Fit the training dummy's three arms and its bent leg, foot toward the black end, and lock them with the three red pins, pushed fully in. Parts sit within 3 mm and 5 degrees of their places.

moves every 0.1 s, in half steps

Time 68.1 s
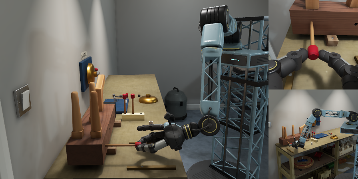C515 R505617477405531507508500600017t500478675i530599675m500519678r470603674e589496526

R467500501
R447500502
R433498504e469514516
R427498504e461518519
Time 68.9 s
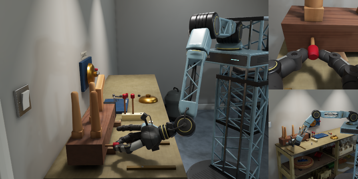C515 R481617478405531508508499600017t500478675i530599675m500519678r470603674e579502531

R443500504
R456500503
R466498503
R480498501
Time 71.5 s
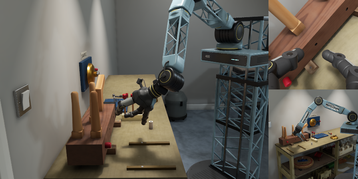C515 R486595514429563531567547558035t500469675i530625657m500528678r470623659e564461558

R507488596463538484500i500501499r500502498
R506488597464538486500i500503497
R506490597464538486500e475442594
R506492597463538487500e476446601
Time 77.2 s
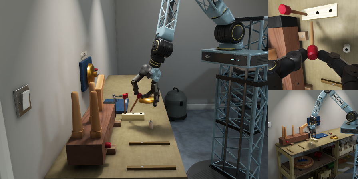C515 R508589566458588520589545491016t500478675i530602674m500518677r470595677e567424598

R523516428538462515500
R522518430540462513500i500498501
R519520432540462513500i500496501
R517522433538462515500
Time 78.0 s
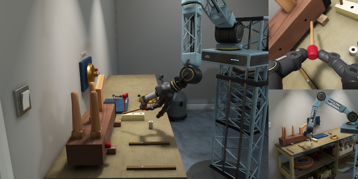C515 R514599538426561530562543565016t500478675i530594676m500518677r470595677e575446558

R509540443540462513500
R507546447540460513500
R506548451538460515500
R505550454538462515500e531586435
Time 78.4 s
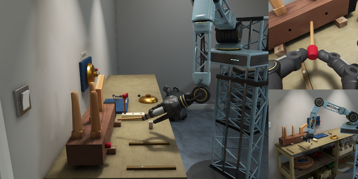C515 R515608526413545522536525590016t500478675i530594676m500518677r470595677e582463541

R502550456538462515500e528588443
R499548464534464513500
R498540476527468511500
R493526485519478507500
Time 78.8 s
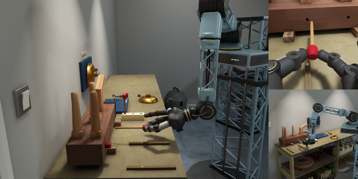C515 R514617518406532509511504599016t500478675i530594676m500518677r470595677e588479531

R488514495512488505500
R490504501507494502500
hold
R498498501
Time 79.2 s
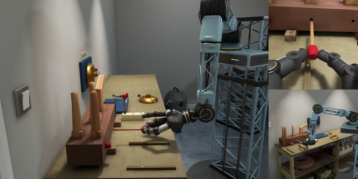C515 R513618517405531507507499600016t500478675i530594676m500518677r470595677e589482529

R498500501
hold
hold
R491498502
R483496501500498500500
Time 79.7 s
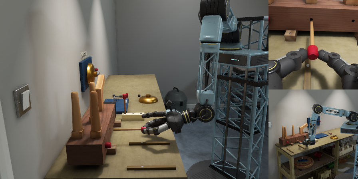C515 R512618518405531507507499600016t500478675i530594676m500518677r470595677e589482529

R477496501
R477498501
R479500500
R482500500
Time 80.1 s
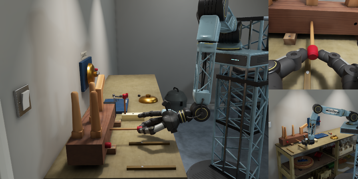C515 R507617518405531506506499600016t500478675i530594676m500518677r470595677e587482530

hold
R491500502
hold
hold
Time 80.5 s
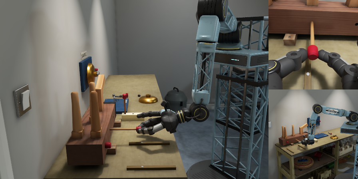C515 R506617517405531506506499600016t500478675i530594676m500518677r470595677e587483530

R481498503
R466498503e481502511
R447500502e472506516
R434500503e472506516
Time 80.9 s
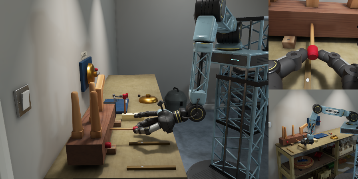C515 R501617518405531506506499600016t500478675i530594676m500518677r470595677e584483532

R427498504e472506516
R426498502t500524489e470508517
R424498503e469510519
R426498502e469512519
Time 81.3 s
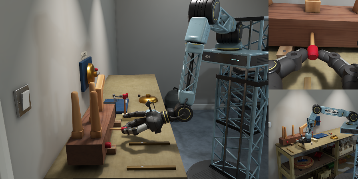C515 R487617518405531507507499600016t500478675i530594676m500518677r470595677e578485535

R432498503m500463481e470512517
R442500502
R454500502
R467498501
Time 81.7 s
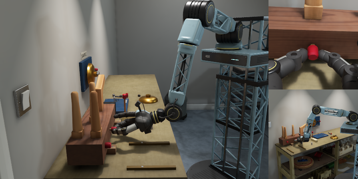C515 R476617518405531507507499600016t500478675i530594676m500518677r470595677e574488538

R480498501
hold
hold
R496500501t500513495m500480492
R501500502t500499500m500499500
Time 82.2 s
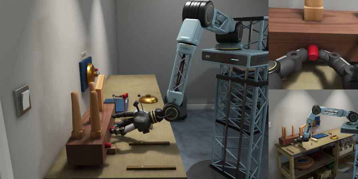C515 R475617518405531506506499600017t500478674i530594676m500518677r470595677e573488538

R503500500m500500501
R506500500m500501500
R518500500t500500499
R530498501499502498500m500500499
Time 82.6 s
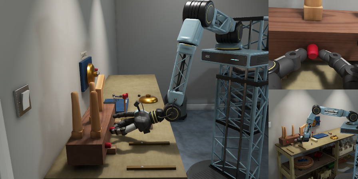C515 R477617518405531506506499600021t500476675i530594676m500520678r470595677e574487538

R527488504493508498500t500496500i500502499m500504500r500502499
R515478508486514496500t500494501i500515492m500508500r500516491
R508464519477524491500i500517491r500520488e485448528
R506450529467532489500i500517490m500505500r500519488e476428543
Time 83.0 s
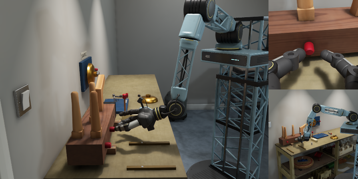C515 R481613520407535513517509598031t500472675i530606671m500526678r470607670e574480540

R504444539463538487500t500498501i500515490r500514490
R502446546462540485500i500513490r500510492
R500450550459540485500i500509492r500507494
R501456554459542485500i500505495r500505496
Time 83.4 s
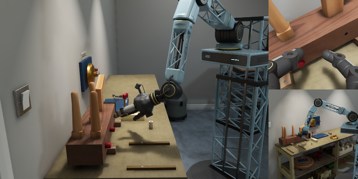C515 R482602530417549525545533583035t500470676i530621659m500528678r470622659e569463551

R499464558460542484500
R499470561460540484500i500502499e470438580
R499476564459540485500e470442585
R498480569459542485500
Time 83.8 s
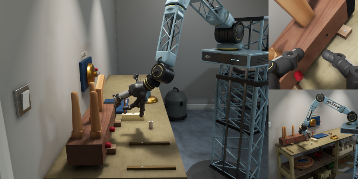C515 R483596543431566531570548553035t500470676i530625656m500528678r470625657e564450568

R498482572460542484500
R498484572460540484500
R499488574459540485500
R499488577459540485500
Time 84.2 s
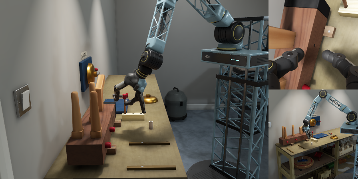C515 R483593558448581527585550514035t500470676i530625657m500528678r470625657e560439586

R499488577460540484500
R499486577460540484500
R498486572462536485500
R498486567463534487500
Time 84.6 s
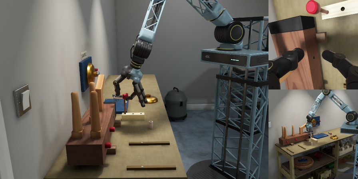C515 R484591573463592514588539475035t500470676i530625657m500528678r470625657e557431607

R500484565466534487500e498474591
R502484564464534486500e502476587
R502484561463534487500e503482594
R499484555466532487500e500490599
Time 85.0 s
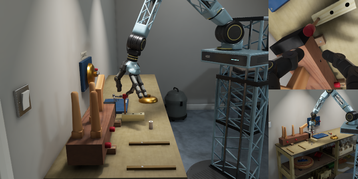C515 R484587586473596498580521444035t500470676i530625657m500528678r470625657e558426625

R499484548467530489500e498496603
R498488538470530489500
R500492531471528490500
R498500520478520492500
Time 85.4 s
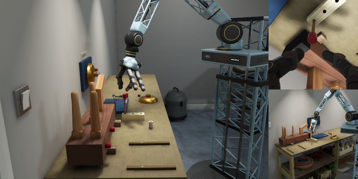C515 R484585594478596482566501425035t500470676i530625657m500528678r470625657e558426646

R499510508488510495500
R500512500495504497500
hold
hold
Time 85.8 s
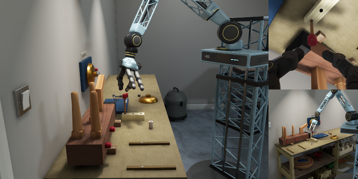C515 R484586595479595477562495422035t500470676i530625657m500528678r470625657e556429652

hold
R503512500
R503524500
R503536503498500501500
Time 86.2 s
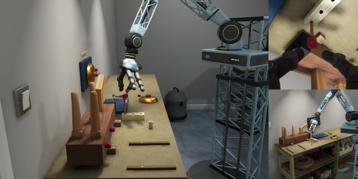C515 R485589596479595477562495422035t500470676i530625657m500528678r470625657e555430652

R501540502
R501534502
R500524500
R500512500
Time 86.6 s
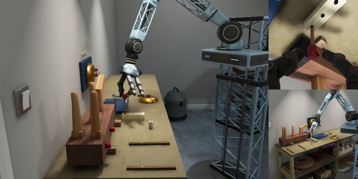C515 R485596596479595476563494422035t500470676i530625657m500528678r470625657e551434651

hold
hold
Rt500502500m500499500
R500496500t500505500m500496500
R500494500t500509500m500492500
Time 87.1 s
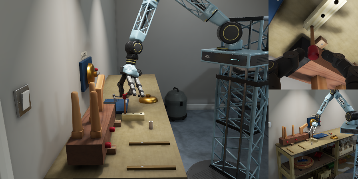C515 R485596596479595476562495422030t500472676i530625657m500526678r470625657e551434650

Rt500505500m500490500
R500496500t500505500m500496500
R500492500t500502500
R500478500t500512496i500498502m500484494r500497503
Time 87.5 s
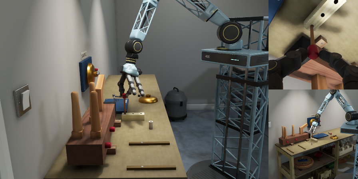C515 R485594596479595476562495422021t500477676i530625657m500521678r470625657e552433651

R502462499t500522490i500495505m500467484r500493506
R503458500502498499500t500528486i500491508m500459477r500493506
R502462499503494500500t500525488i500492507m500462480r500492506
R502476496506484498500t500525489i500492506r500492506
